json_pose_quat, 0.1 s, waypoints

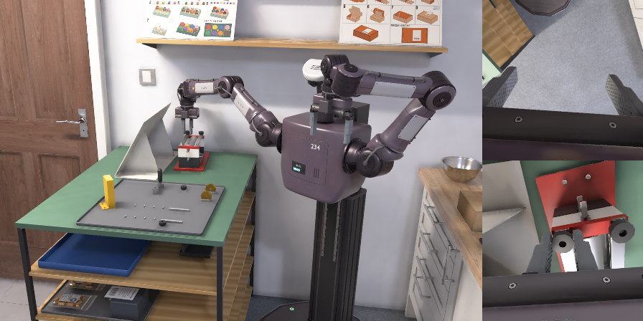R -7 -837 140, 0 0 -100, -56 83 0, 25. L 259 164 384, 0 0 -100, 0 100 0, 110. Base. Camera 1447 940 779, -68 -66 -33, -70 72 2
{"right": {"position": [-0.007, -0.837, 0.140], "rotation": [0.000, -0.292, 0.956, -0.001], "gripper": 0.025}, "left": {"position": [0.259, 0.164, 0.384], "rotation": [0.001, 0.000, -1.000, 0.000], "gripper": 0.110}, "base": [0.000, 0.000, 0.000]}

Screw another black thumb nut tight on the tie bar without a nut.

{"right": {"position": [-0.007, -0.837, 0.141], "rotation": [-0.001, 0.015, 1.000, 0.000], "gripper": 0.001}, "left": {"position": [0.259, 0.165, 0.384]}}
